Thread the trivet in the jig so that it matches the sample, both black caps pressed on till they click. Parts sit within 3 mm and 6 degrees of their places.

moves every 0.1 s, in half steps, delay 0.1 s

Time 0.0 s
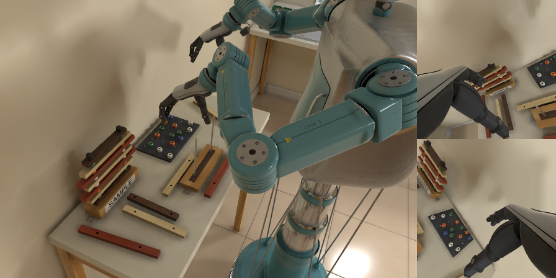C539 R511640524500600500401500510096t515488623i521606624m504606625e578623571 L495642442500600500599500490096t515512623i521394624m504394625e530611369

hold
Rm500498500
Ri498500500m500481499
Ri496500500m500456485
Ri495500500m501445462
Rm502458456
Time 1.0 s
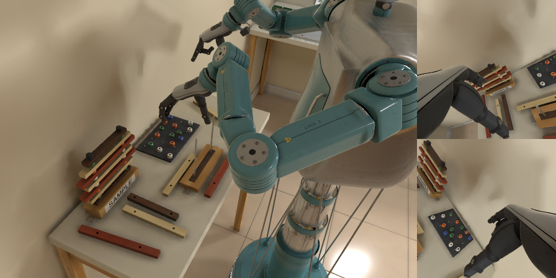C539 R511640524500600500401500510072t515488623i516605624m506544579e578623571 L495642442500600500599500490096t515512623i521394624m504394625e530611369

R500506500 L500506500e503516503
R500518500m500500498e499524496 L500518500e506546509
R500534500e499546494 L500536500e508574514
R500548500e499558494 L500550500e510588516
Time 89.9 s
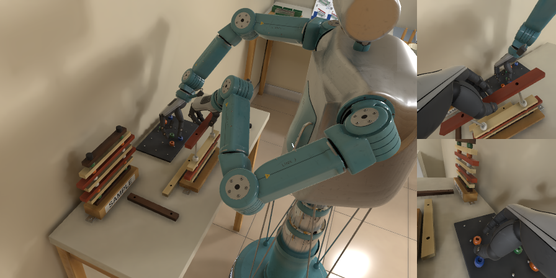C539 R480709505515586452404500471019t515523624i515570626m506543574e542617552 L510668472509597522592500461017t516470624i522438626m504437625e531649384

L500508500
hold
hold
hold
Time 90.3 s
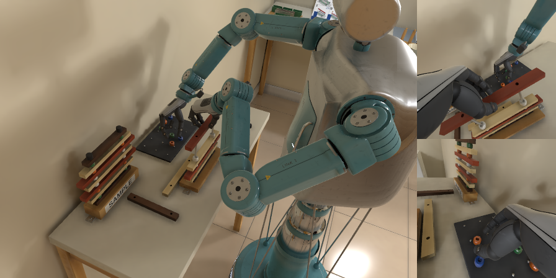C539 R480709505515586452404500471019t515523624i515570626m506543574e542617552 L510669472509597522592500462017t516470624i522438626m504437625e532650384

hold
R498504490 L500510500
R497510482500500502500 L500524500
R497520480e500524494 L500544500
R497528486t500503500i500497500e502532493 L500558500
R498526492t500505500i500494500e503530495 L500562500
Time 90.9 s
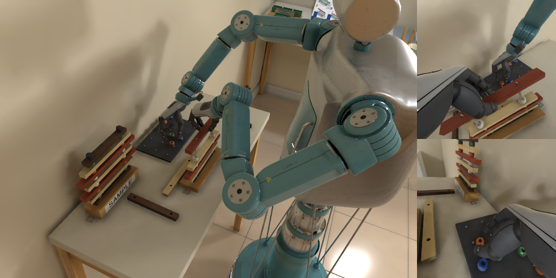C539 R480711502514587452404500471019t515523624i515570626m506543574e542620551 L510674472509597522592500462017t516470624i522438626m504437625e534652383

R499518496t500505500 L500558500t501490497i499508497m500502499
R500510500t500505500i500494500 L500542500t500497499i500503499m500501500
Rt500505500i500495500 L500526500t500501500i500499500m500499500
L500512500t500501500i500498500m500498500
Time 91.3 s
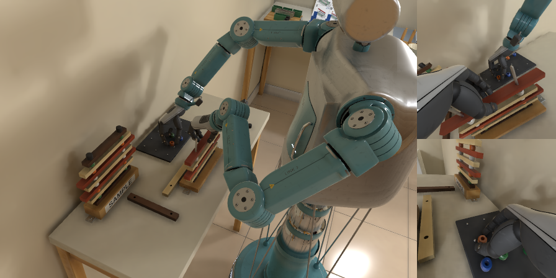C539 R479715501514587452404500471011t516528625i515565626m506543574e542624550 L510686472509597522592500462018t515470624i521438625m504437625e537657381

Rt500506498i501494498 Lt500501500i500498500m500498500
Rt500512496i502488496m500500497 Lt500502500i500498500m500497500
Rt500513496i502488496 L500498498t500506500i500493500m500494500
Rt500514496i502488496m500500497 L500484498i500493500
